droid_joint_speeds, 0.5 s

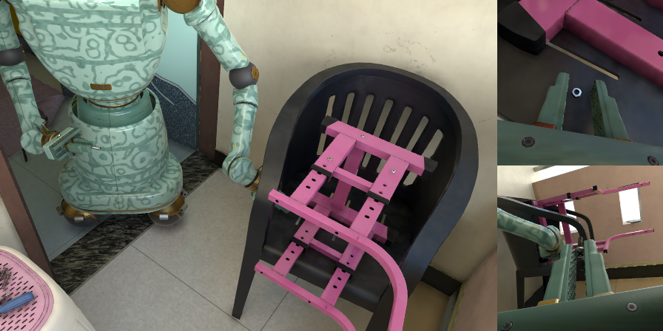R joints -11 12 -20 90 -63 71 -165, 309 -29 593, 46 85 26, 88 -48 3, 11. L joints 16 39 -27 74 1 -80 -40, 423 562 445, 23 78 -59, 96 -27 1, 24. Torso joints 124. Camera 1250 246 1389, -72 15 -67, 12 99 10

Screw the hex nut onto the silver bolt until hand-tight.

[0.00, 0.00, 0.00, 0.00, 0.00, 0.00, 0.00, 0.93, 0.03, 0.00, -0.06, -0.09, -0.07, 0.11, 0.00, 0.78, 0.000]
